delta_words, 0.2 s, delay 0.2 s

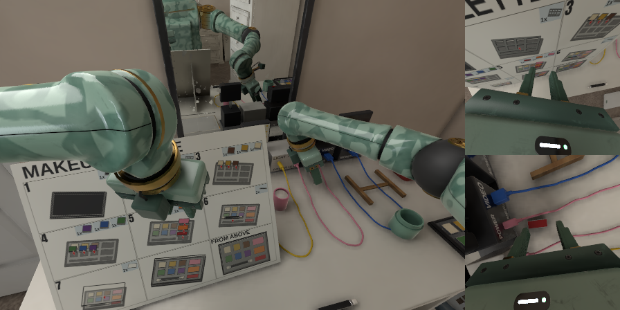R 239 449 477, 43 90 4, 12 -2 -99, 54. L -86 292 227, 4 96 29, 99 1 -17, 29. Base. Camera 488, 0 62 78, 100 0 0

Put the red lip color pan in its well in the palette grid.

R right 1 down 6 away 5 cw 1 L right 0 B500500500
